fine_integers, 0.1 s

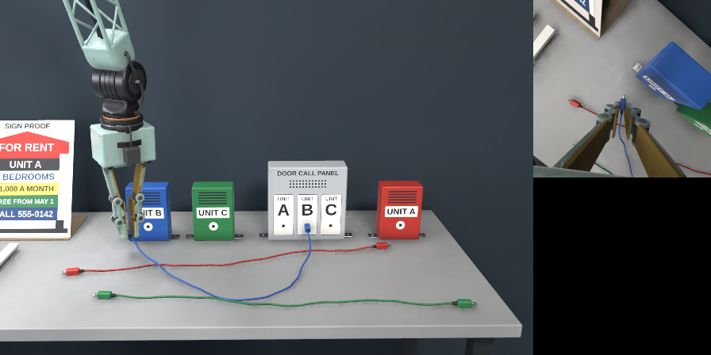R 650 194 76, 2 5 -100, 92 -40 0, 13. Base. Camera -195 -757 584, 79 53 -30, 56 -83 0
64982,19400,7566,-26035,-17062,-611,1252,0,0,0

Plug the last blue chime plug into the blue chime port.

66064,19044,7466,-27383,-14863,-782,0,3,4,-3
